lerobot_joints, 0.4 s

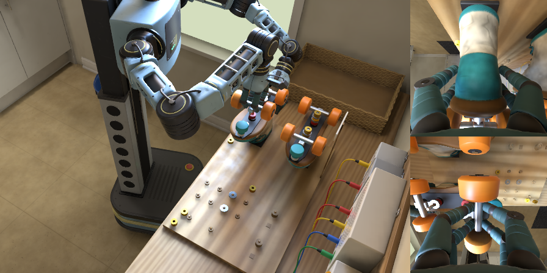R joints 96 57 -79 116 -81 103 -11, 419 -211 300, 1 -1 -100, -32 -95 1, 7, tips 18 -11 130, 19 12 130, -19 11 131, -19 -12 130. L joints 67 26 -82 76 -55 61 12, 466 -51 155, -28 -77 -57, 94 -34 0, 66, tips 19 41 131, 19 -41 131, -19 -42 131, -19 42 131. Torso joints 719. Base. Camera 419 -1084 1118, -11 65 -75, 98 19 2
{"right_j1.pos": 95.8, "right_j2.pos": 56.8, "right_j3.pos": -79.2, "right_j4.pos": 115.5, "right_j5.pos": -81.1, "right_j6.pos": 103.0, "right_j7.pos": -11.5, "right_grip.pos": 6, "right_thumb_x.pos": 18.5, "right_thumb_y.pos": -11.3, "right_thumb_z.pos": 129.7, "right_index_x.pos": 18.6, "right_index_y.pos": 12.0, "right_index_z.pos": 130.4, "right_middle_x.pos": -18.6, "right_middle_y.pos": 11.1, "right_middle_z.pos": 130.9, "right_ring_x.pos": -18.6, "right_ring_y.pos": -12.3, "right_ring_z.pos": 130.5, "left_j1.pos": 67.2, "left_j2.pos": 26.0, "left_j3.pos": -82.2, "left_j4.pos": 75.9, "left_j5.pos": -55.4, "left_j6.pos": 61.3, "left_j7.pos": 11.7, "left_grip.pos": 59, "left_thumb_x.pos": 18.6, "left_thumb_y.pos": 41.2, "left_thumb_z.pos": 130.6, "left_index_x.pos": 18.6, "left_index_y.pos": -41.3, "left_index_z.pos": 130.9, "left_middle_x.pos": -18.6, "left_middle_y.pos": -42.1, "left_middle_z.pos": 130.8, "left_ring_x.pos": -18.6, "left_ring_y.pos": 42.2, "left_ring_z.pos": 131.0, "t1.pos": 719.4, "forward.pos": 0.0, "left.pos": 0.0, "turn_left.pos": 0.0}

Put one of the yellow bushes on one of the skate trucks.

{"right_j1.pos": 93.7, "right_j2.pos": 56.4, "right_j3.pos": -80.3, "right_j4.pos": 117.6, "right_j5.pos": -82.5, "right_j6.pos": 100.3, "right_j7.pos": -9.8, "right_grip.pos": 0, "right_thumb_x.pos": 18.1, "right_thumb_y.pos": 10.9, "right_thumb_z.pos": 116.8, "right_index_x.pos": 18.6, "right_index_y.pos": -23.1, "right_index_z.pos": 106.4, "right_middle_x.pos": -18.6, "right_middle_y.pos": -24.6, "right_middle_z.pos": 105.8, "right_ring_x.pos": -18.6, "right_ring_y.pos": 23.1, "right_ring_z.pos": 106.5, "left_j1.pos": 67.2, "left_j2.pos": 26.1, "left_j3.pos": -82.2, "left_j4.pos": 76.0, "left_j5.pos": -55.4, "left_j6.pos": 61.3, "left_j7.pos": 11.7, "left_grip.pos": 46, "left_thumb_x.pos": 18.6, "left_thumb_y.pos": 12.5, "left_thumb_z.pos": 124.7, "left_index_x.pos": 19.6, "left_index_y.pos": 1.7, "left_index_z.pos": 117.9, "left_middle_x.pos": -17.6, "left_middle_y.pos": 1.0, "left_middle_z.pos": 117.8, "left_ring_x.pos": -17.6, "left_ring_y.pos": -0.8, "left_ring_z.pos": 119.0, "t1.pos": 719.5, "forward.pos": 0.0, "left.pos": -0.1, "turn_left.pos": 0.0}
